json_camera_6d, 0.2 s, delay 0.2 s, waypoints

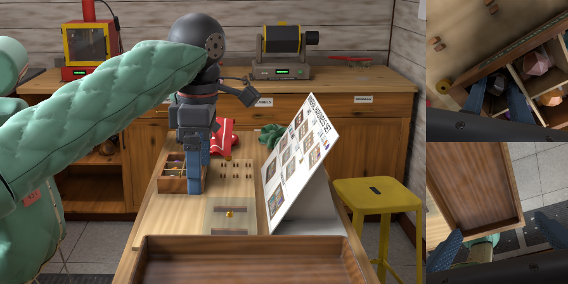R -22 48 797, 1 94 33, -10 33 -94, 110. L -58 65 1562, 2 94 34, -74 24 -63, 32. Camera 628, -1 -94 -34
{"right": {"position": [-0.022, 0.048, 0.797], "rotation": [0.995, 0.023, -0.097, -0.099, 0.334, -0.937], "gripper": 0.110}, "left": {"position": [-0.058, 0.065, 1.562], "rotation": [0.675, 0.240, -0.698, -0.738, 0.239, -0.631], "gripper": 0.032}}

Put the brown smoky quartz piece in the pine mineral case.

{"right": {"position": [-0.022, 0.048, 0.798], "rotation": [0.995, 0.022, -0.097, -0.099, 0.334, -0.937], "gripper": 0.110}, "left": {"position": [-0.059, 0.065, 1.562], "rotation": [0.675, 0.241, -0.697, -0.738, 0.239, -0.632], "gripper": 0.036}}
